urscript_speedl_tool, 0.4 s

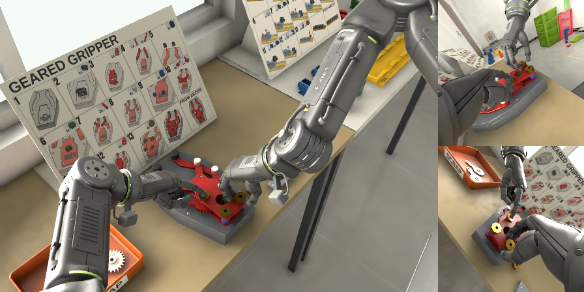R 51 624 459, 2 100 -1, -89 3 45, 27, tips 13 19 105, 20 59 105, 5 59 105, -8 34 52, -18 33 47. L -67 636 439, 35 93 -5, -68 22 -70, 0, tips 27 -65 79, 24 -93 102, 4 -33 54, -8 -31 50, -19 -31 46. Base. Camera 701, 1 72 69, 100 -1 0

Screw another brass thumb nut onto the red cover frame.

speedl(in_tool([-0.005, -0.001, 0.000, 0.00, -0.01, -1.70]), a=5) # right
rq_move(169) # right
set_thumb([0.000, 0.000, 0.000]) # right
set_index([0.000, 0.000, 0.000]) # right
set_middle([0.000, 0.000, 0.000]) # right
set_ring([0.000, 0.000, 0.005]) # right
set_little([0.000, -0.002, 0.003]) # right
speedl(in_tool([0.000, -0.001, 0.000, 0.00, 0.00, 0.00]), a=5) # left
rq_move(255) # left
set_thumb([0.000, 0.000, 0.000]) # left
set_index([0.000, 0.000, 0.000]) # left
set_middle([0.000, 0.000, 0.000]) # left
set_ring([0.000, 0.000, 0.000]) # left
set_little([0.000, 0.000, 0.000]) # left
set_base([0.000, 0.000, 0.000])
